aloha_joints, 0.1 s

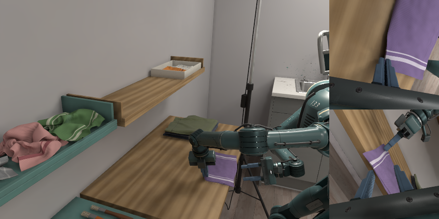R joints 42 -4 -105 104 -35 -102 -164, 344 131 846, 95 19 -26, 30 -24 92, 43. L joints 92 38 -113 79 -65 65 -46, 508 179 825, -12 -29 -95, -97 -17 18, 3. Torso joints 354. Base. Camera 243 1227 1509, 38 -86 -33, -91 -41 1
[1.606, 0.656, -1.979, 1.382, -1.127, 1.126, -0.811, 0.02, 0.725, -0.062, -1.824, 1.821, -0.604, -1.782, -2.863, 0.39, 0.354, 0.000, 0.000, 0.000]

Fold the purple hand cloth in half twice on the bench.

[1.606, 0.656, -1.979, 1.382, -1.127, 1.126, -0.811, 0.05, 0.727, -0.117, -1.890, 1.696, -0.642, -1.779, -2.886, 0.39, 0.354, 0.000, 0.000, 0.000]
